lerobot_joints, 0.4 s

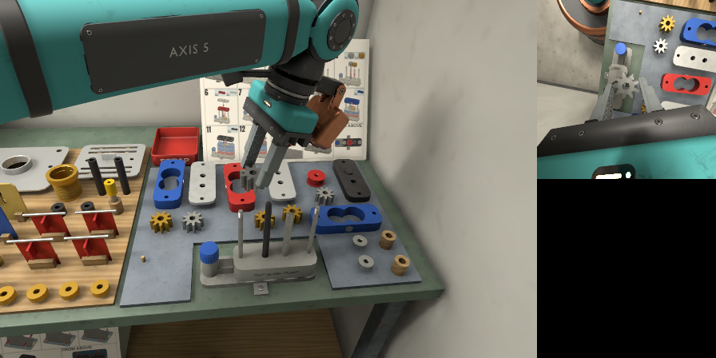R joints 5 5 88 4 107 10, 632 -31 190, -33 9 -94, 25 97 1, 40. Camera 337 -333 512, 57 53 -63, 71 -70 5
{"j1.pos": 4.5, "j2.pos": 4.6, "j3.pos": 87.7, "j4.pos": 3.8, "j5.pos": 106.9, "j6.pos": 10.3, "grip.pos": 36}

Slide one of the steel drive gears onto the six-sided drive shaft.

{"j1.pos": 8.1, "j2.pos": 4.5, "j3.pos": 87.5, "j4.pos": 1.9, "j5.pos": 107.5, "j6.pos": 6.1, "grip.pos": 28}
